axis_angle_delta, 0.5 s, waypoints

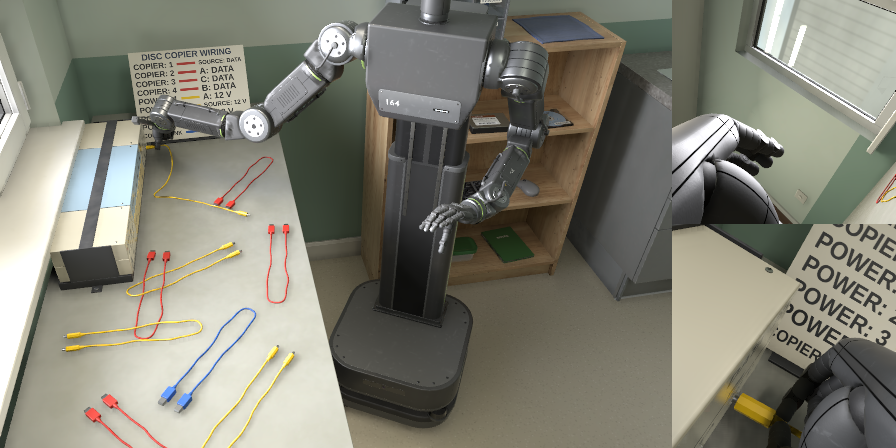R 74 -801 838, 13 -21 -97, -86 -51 0, 0, tips 14 31 91, 16 44 92, 6 38 53, -8 36 47, -18 35 43. L 335 107 936, 83 -28 -49, -37 40 -84, 81, tips 13 10 103, 18 -89 104, 3 -90 105, -11 -90 102, -24 -88 86. Base. Camera 1383 248 1783, -74 -26 -62, -34 94 1

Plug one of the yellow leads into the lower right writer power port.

right position: 0.1 -0.2 -0.3; rotation: -0.60 -0.78 0.18 0.1; gripper: 0.1; thumb: 0.3 1.7 -1.1; index: 0.4 -1.7 -1.4; middle: 0.0 0.0 0.0; ring: 0.0 -0.1 0.0; little: 0.0 0.0 0.0
left position: 0.2 -0.3 0.0; rotation: 0.81 0.58 0.04 0.1
base: 0.0 0.0 0.1
